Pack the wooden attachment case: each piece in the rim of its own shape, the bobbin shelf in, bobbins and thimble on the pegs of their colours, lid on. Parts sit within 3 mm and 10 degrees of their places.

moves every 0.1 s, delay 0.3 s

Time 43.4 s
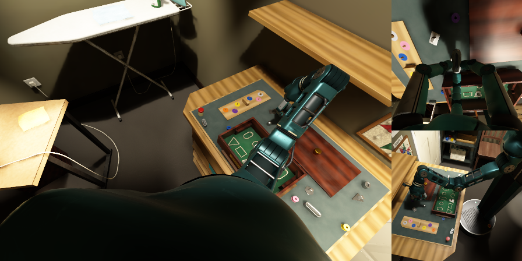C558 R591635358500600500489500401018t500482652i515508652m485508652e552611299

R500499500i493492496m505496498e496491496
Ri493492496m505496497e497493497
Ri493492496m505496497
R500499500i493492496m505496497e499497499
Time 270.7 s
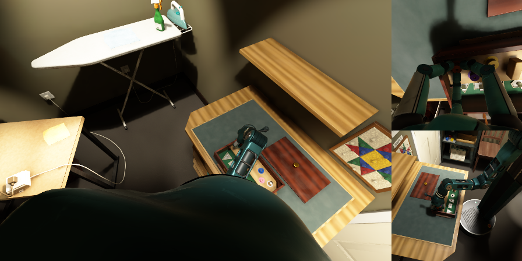C558 R559689346502600509484509402015t500485652i514508652m486508652e519642269

R501494499t500498500i502501500m498501500
R503486498m498501500
R512477494500501500500t500498500i501501500
R523473489500502500500
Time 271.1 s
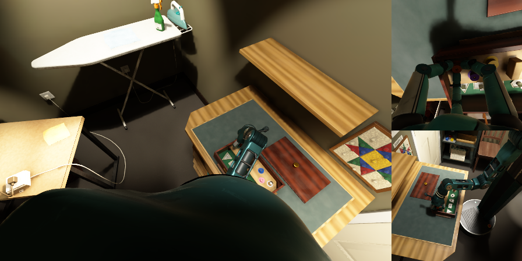C558 R559688346502600509484509402019t500482652i516509652m484509652e519642269

R538481482501503500500i501501500
R551492476501503500500
R557498473500503499500
R558499471500503499500
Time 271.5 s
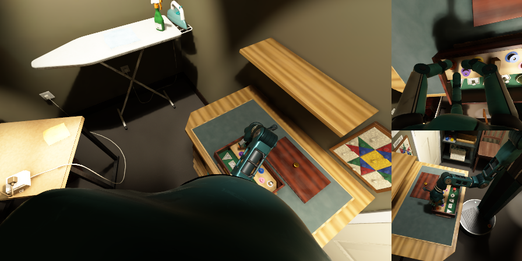C558 R566679343502600509482510402023t500480652i517510652m483510652e522641270

R558500471500503499500
R558500472500503498500
R556500473
R551500475
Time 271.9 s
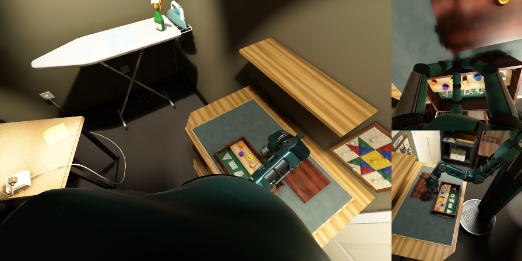C558 R590678331503599510478511403024t500480652i518510652m483510652e531638269

R537503482500501499500
R524507489
R514515497500500499500
R510521504
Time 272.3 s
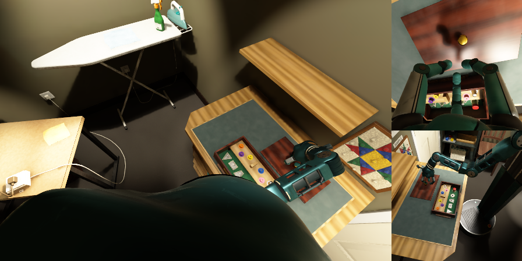C558 R613678320505599510476511404024t500480652i518510652m483510652e546632268

R512519507
R514513508
R511507507
R506503504
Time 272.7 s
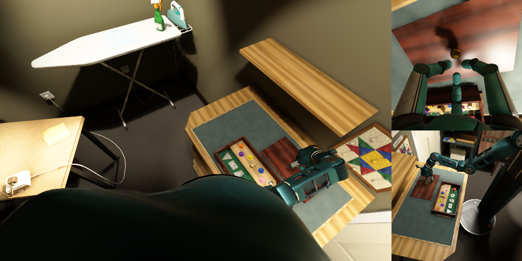C558 R620685319505599510475511404024t500480652i518510652m483510652e552628269

hold
R500500500
hold
hold
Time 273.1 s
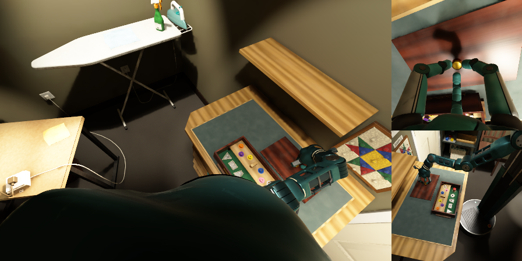C558 R624688322505599510476511404024t500480652i518510652m483510652e557624271

hold
R499501501t500495500i504502500m496502500
R498502501
hold
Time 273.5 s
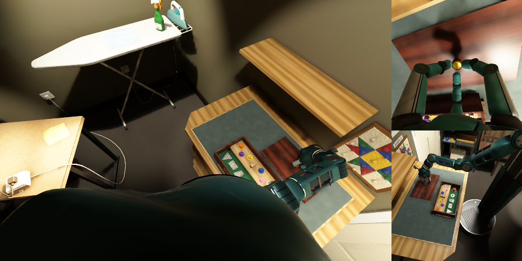C558 R624688322506599510476511404024t500480652i518510652m483510652e557623271

R499503500
R500509500500500499500
R500514500
R500513500
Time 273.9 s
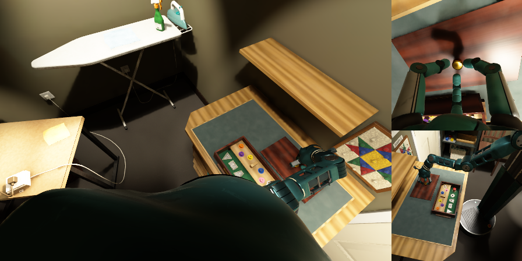C558 R624689322506599510475512404032t500475652i521512652m479512652e557624272

R500509500
R500504500
hold
hold
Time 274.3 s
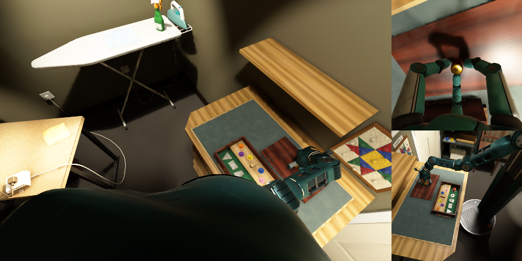C558 R624694322506599510476512404033t500475652i521512652m479512652e557623272

hold
Rt500502500i498499500m502499500
Rt500504500i496498500m504498500
hold
Rt500504500i496498500m504498500
Rt500504500i496498500m504498500
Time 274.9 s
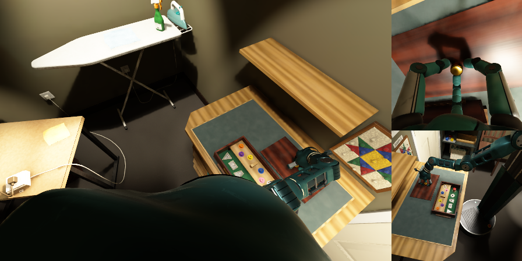C558 R624694322507599510476512404032t500476652i521512652m479512652e557623272

Rt500504500i499500500m504498500
Rt500504498i493496496m507496496
Rt500515492i479488487m521488487
Rt500525485i468482476m531482476
Rt500527484i466481474m533481474
